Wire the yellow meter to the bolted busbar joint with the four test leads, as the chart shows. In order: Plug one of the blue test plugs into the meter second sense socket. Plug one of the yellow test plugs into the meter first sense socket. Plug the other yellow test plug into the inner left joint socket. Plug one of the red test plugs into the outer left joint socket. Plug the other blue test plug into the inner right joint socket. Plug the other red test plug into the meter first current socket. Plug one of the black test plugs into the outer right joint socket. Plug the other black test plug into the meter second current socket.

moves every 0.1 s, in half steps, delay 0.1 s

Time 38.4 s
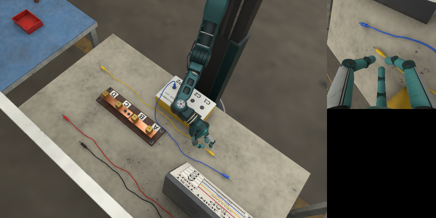C562 R562792357543583463437556554024t500475652i515509652m485509652e553739447

R517526485500502500500
R520534480
R518534480
R513530485500502502500
R507524491
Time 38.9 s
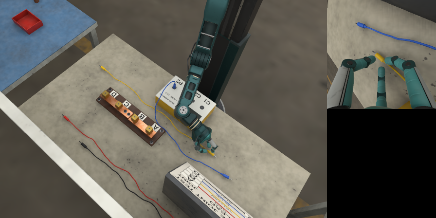C562 R566800353542583463438556555024t500475652i515509652m485509652e553737442

R504518498
R502512500
R500506500
Ri501500501m499501501
Ri502501502m498501502
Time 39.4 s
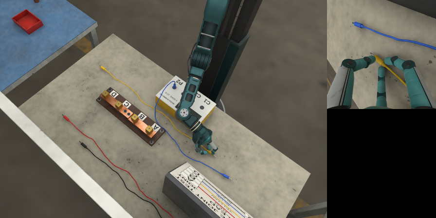C562 R567802353541583463438556555023t500475652i514508652m485508652e552737440

Ri502501503m497502503
Ri492495500m508495500
Ri482490489m518490489
hold
Ri489495492m511495492
Ri490496494m510495494
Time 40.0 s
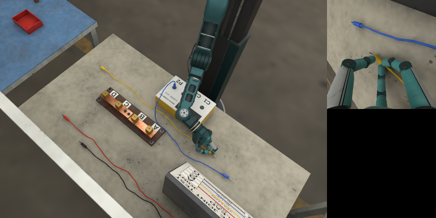C562 R567803353541583463438555555014t500475652i508505650m491505650e552737440

Ri491496494m510495494
Ri491496494m510495494
hold
hold
hold
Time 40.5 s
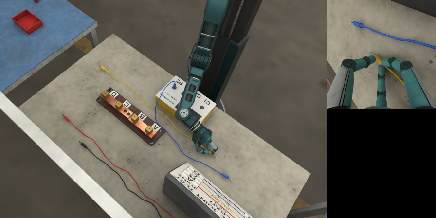C562 R567803353541583463438555555014t500475652i509505650m491505650e552737440

R500492500
R500480500
R500472500
R500470502
R500468502
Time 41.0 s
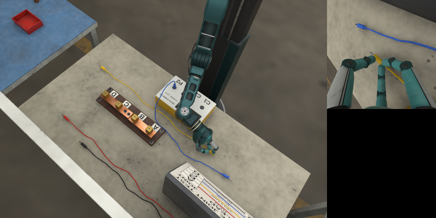C562 R567798353541583463438555555014t500475652i509505650m491505650e553738443

R500468500
R500480500
R500492500500500498500
hold
hold
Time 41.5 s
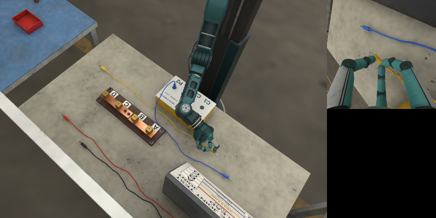C562 R567793353542583463438556555014t500475652i509505650m491505650e554738444

R496478496502498504500
R487454491505498508500
R472436482507498517500
R458430477514500525500
R448426472517504533500
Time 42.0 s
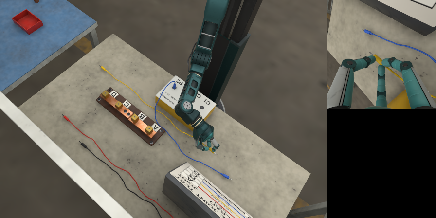C562 R561782350533589468432545557014t500475652i509505650m491505650e553737441

R444428474519508535500
R446428478519510535500
R453426484519514533500
R465426493519516531500
R478430500518516529500
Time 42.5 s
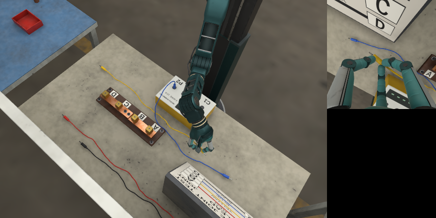C562 R548763345502598482429514569014t500475652i509505650m491505650e551731428

R488446503518512527500
R494466502516508523500
R488486497514506519500
R479498490509506515500
R483502491
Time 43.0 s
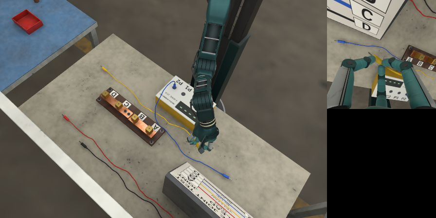C562 R544755345482598495435492575014t500475652i509505649m491505650e554725420

R494500497502500504500
hold
hold
R500500500
B499500500
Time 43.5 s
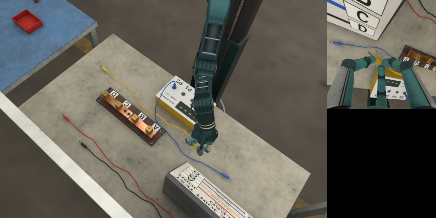C562 R543755345481598496435490575014t500475652i509505649m491505650e554725419

B492500500
B480500500
B465500500
B452500500
B443500499
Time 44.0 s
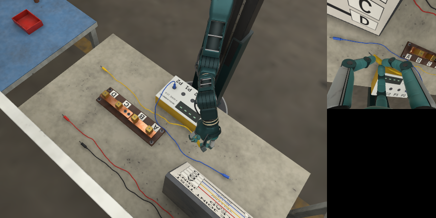C562 R550756354481598497435490575014t500475652i509505649m491505650e562725429

B438500499
B437500499
B441500500
B449500500
B460500500
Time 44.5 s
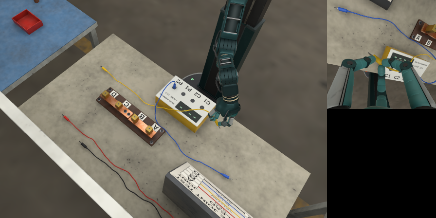C562 R571755378480598496435490575014t500475652i509505649m491505650e582725451

B473500500
hold
hold
hold
hold
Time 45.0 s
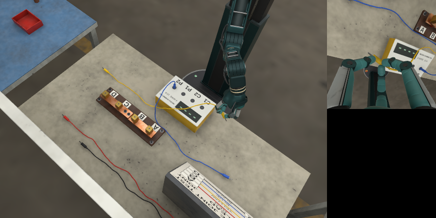C562 R575756382481598496435490575014t500475652i509505649m491505650e587725457

hold
hold
hold
hold
hold
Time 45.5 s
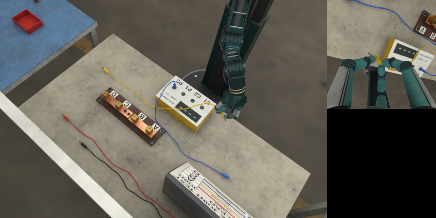C562 R576755383481598496435490575014t500475652i509505649m491505650e587725457

R487502507506506500500
R476502520512512501500
R467500535516518503500
R462500545518520503500
R451502558520524504500
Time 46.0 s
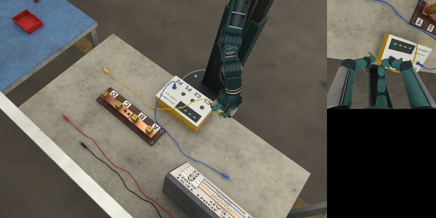C562 R569756389480598509444481581014t500475652i509505649m491505650e584724456

R445508565525526506500
R441510565527526506500
R440512557525526506500
R440512553525526506500
R442512551525528506500
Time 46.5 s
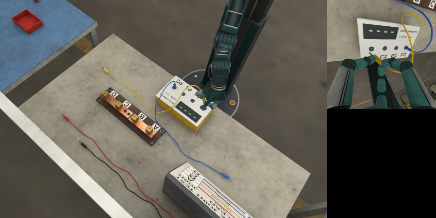C562 R554758405480592534465461585014t500475652i509505649m491505650e579724458

R444512549524526504500
R448512546524526504500
R451512544524526504500
R457514542522524504500
R463516537518520503500
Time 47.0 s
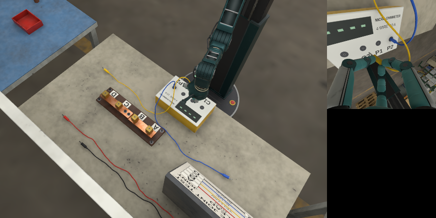C562 R541761418488582557486442580014t500475652i508505649m491505650e573721457

R471520534516516503500
R478526526512512503500
R485530517508508501500
R493520509504504502500
hold
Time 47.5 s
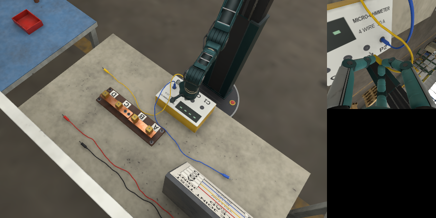C562 R536767424493575566495434575014t500475652i508505649m491505650e570721457

hold
hold
R500500500
R500502500
R500510500500500498500
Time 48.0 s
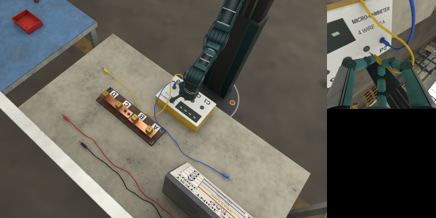C562 R536767424493575565495434575014t500475652i508505649m491505650e570721458

R500518502
R500518502
R500514500
R500510500
R500510500
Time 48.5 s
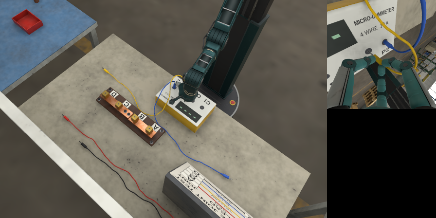C562 R536771424494575565495434575014t500475652i508505649m491505650e570721458

R502508502
R502506504
R502504504
R502504504
R502504500
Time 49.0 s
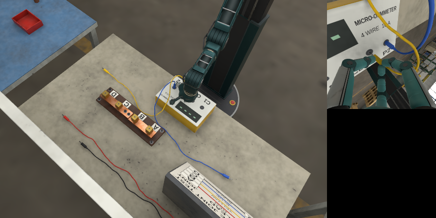C562 R537773425494575565495434575014t500475652i508505649m491505650e570722459

R500504496
R499502490
R501500486
R501500486
R501502486
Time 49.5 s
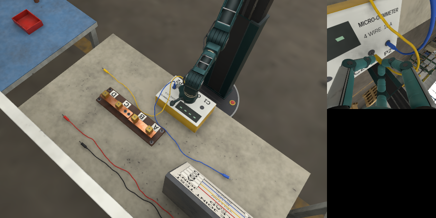C562 R537773423494575566495434575013t500475652i508505649m492505649e570720457

R501504488
R499506488
hold
hold
R500502500
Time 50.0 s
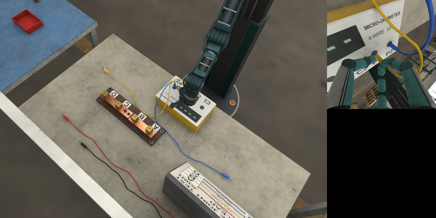C562 R537773420494575566495434575013t500475652i508505649m492505649e569718455

hold
hold
hold
hold
R500510500
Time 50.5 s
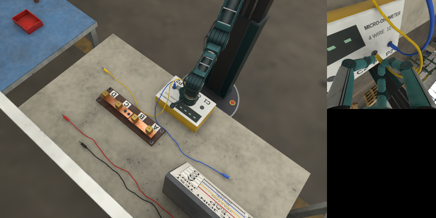C562 R537773420494575565495434575013t500475652i508505649m492505649e569718455

R500516500
R500522500
R498522500
R500526502
R500530502
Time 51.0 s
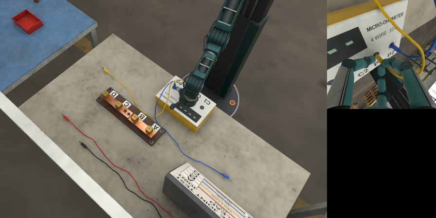C562 R537776420493575565495434575013t500475652i509505649m492505649e569718454

hold
R500522502498500498500
hold
hold
R498510502
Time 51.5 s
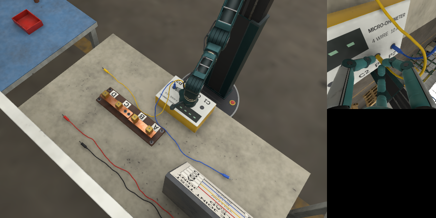C562 R537777420493576565495434575014t500475652i509505649m492505649e569717454

R498502504
R498498504
R500496502
R500496502
hold
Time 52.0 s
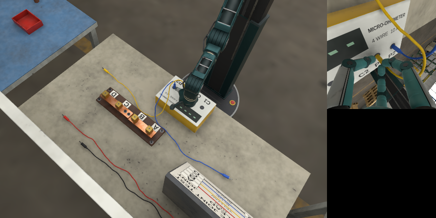C562 R537776420494576565495435576013t500475652i509505649m492505649e570719455

hold
hold
Ri509505499m491505499
hold
Ri509505499m491505499
Ri506504502m494504502
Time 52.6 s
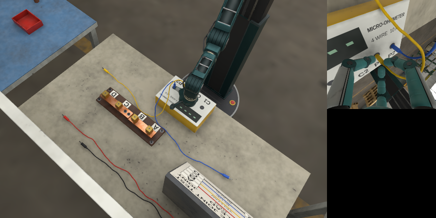C562 R537776420494576565495435576024t500475652i516509648m485509648e569719455

Ri501501503m498501503
Ri498499503m501499503
Ri497498502m502499502
Ri498499502m502499502
hold
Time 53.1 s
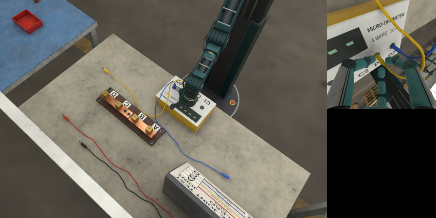C562 R537776420494576565495435576025t500475652i516509652m484509652e569719455

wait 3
R501484490
R502466480
R503444468
R503430466
R498426472500502500500
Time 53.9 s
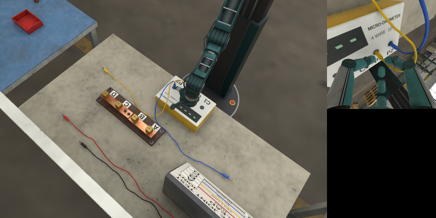C562 R537768416494576565495435576025t500475652i516509653m484509653e569713450

R489434485500504498500
R466434501498508498500
R443432517496512498500
R423448538496514500500
R414470555498510502500
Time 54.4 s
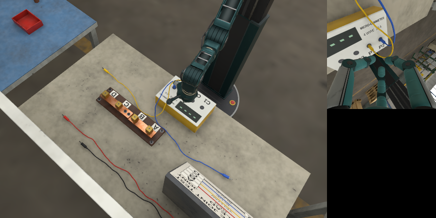C562 R530750415499577563499437577025t500475652i516509653m484509653e561707449

R416498571503502508500
R422518581507494511500
R433532586511488515500
R437536585513482515500
R441538583513478513500
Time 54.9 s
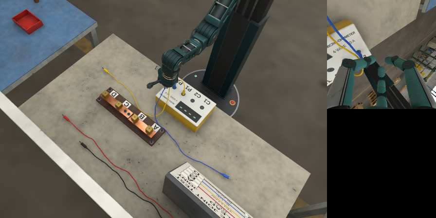C562 R509752434490574566503434575025t500475652i516509653m484509653e556715460

R442536579515476511500
R445532569515478509500
R451528558512480505500
R457522544510484503500
R467516533508488501500
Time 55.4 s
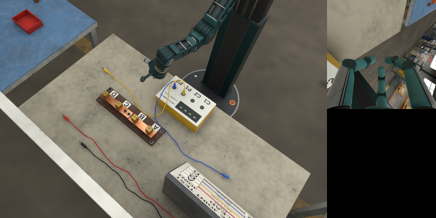C562 R494760453472565571494425566025t500475652i516509653m484509653e555722469

R481508518504492500500
R493504509
hold
hold
hold
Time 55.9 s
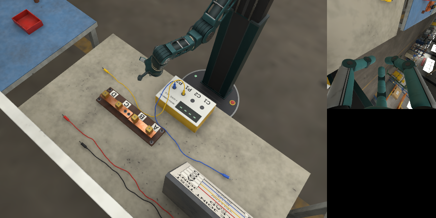C562 R490762456469563571491424564025t500475652i516509653m484509653e555722470

B507500497
B519500492
B533500486
B545499482
B555499477
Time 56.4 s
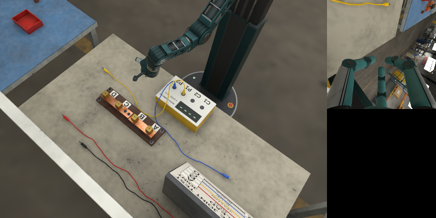C562 R481761452471563572494424565025t500475652i516509653m484509653e545722464

B562499475
B566498474
B566498473
B562499475
B555499479
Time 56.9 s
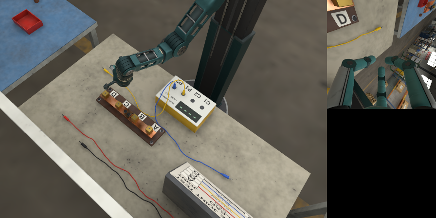C562 R451762440478563574500424565025t500475652i516509653m484509653e517722446

R502498502 B547499481
B535499485
B521500492
hold
hold
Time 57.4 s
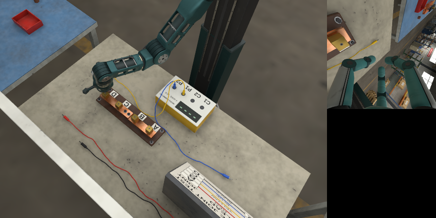C562 R436762435482563575502424564025t500475652i516509653m484509653e503722439

hold
hold
R498502496
hold
hold
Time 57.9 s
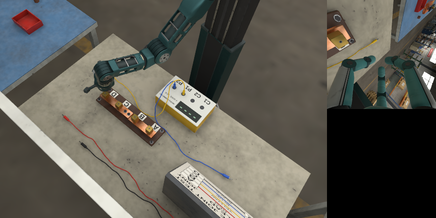C562 R437762436481563575502424565025t500475652i516509653m484509653e503722439

hold
hold
R499500508504492498500
R491502517507484493500
R486504523511478489500
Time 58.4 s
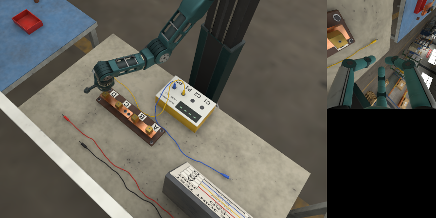C562 R436762437479562576498422563025t500475652i516509653m484509653e503722440

R484504527515474487500
R484504531517470487500
R485502533517468487500
R484502531517468487500
R484502529519468486500
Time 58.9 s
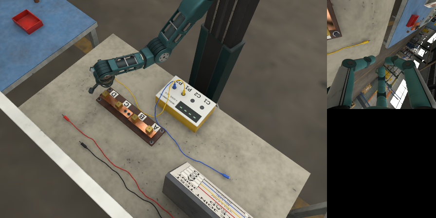C562 R432763445465554577473416547025t500475652i516509653m484509653e504724442

R484502529519468486500
R484500527519468486500
R486500525519470486500
R490500523521470484500
R492500523521470484500
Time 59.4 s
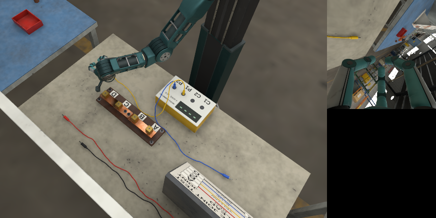C562 R428763452450546573452415522025t500475652i516509653m484509653e506726445

R492500521521470486500
R491502519521470486500
R491500517521470484500
R495500516521470484500
R497500514523470484500
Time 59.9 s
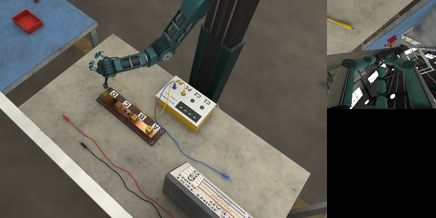C562 R425762457437541566439421491025t500475652i516509653m484509653e509729448

R497500512523472484500
R499500512523472484500
R501502510523474484500
R501502508523474482500
R502502506525474482500
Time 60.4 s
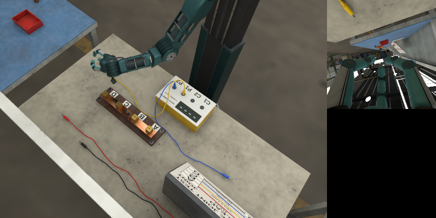C562 R425763459427539557434436460025t500475652i516509653m484509653e513732450

R503504508525474482500
R504506506525474482500
R504504506525476482500
R508504503524476480500
R508506501524476480500
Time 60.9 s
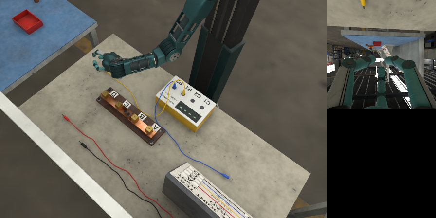C562 R426764460422541548438459434025t500475652i516509653m484509653e518735452

R508506501524476480500
R508508501524478480500
R508508501524478480500
R510510501524478480500
R510510501526478480500
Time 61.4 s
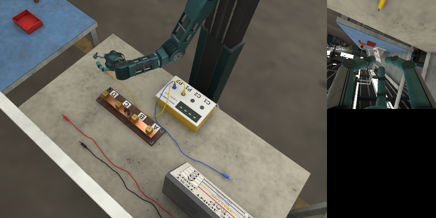C562 R428766461421545541448486415025t500475652i516509653m484509653e522737454

R510510499526480478500
R512512499526480478500
R512512499524480478500
R512514499524480478500
R512514501526480478500
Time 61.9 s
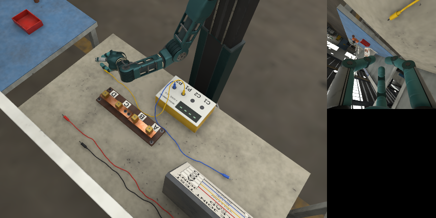C562 R431769460423552538465516408025t500475652i516509653m484509653e526738455

R512516501526480478500
R512516499526482478500
R512516499526482476500
R512516499526482476500
R512516499526482478500
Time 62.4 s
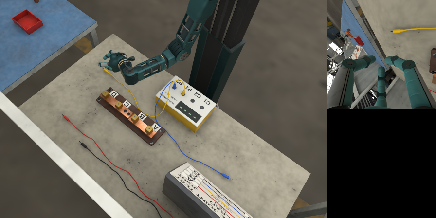C562 R434774460429559538487543411025t500475652i516509653m484509653e529739457

R512518499526482478500
R512520501526482476500
R512522501526482476500
R510522499526482478500
R510524499526482478500
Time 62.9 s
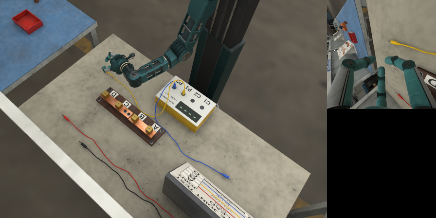C562 R437779460435564542512563423025t500475652i516509653m484509653e531740457

R510524499526484476500
R510526499526484476500
R508528499524484478500
R508532501522484478500
R506530502520486480500
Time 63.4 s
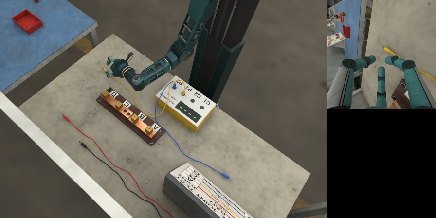C562 R440786461442566548536573443025t500475652i516509653m484509653e532740457

R504530502517486483500
R498530504513490487500
R497528506509494489500
R496518504
hold
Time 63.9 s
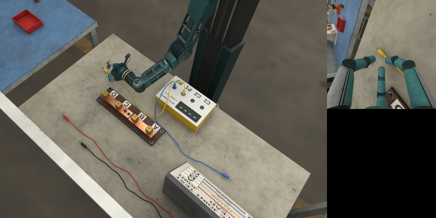C562 R440793462446567551549574454025t500475652i516509653m484509653e530740457

hold
R500500500500498500500
hold
R500500500
R498500500
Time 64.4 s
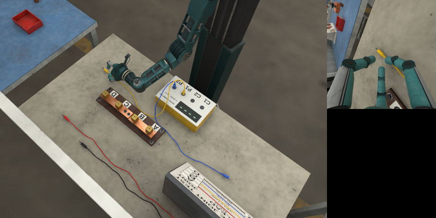C562 R440793462446567551549574454025t500475652i516509653m484509653e530740457

R489510511
R480520522500498500500
R474524528500496500500
R474526526500496500500
R481524518
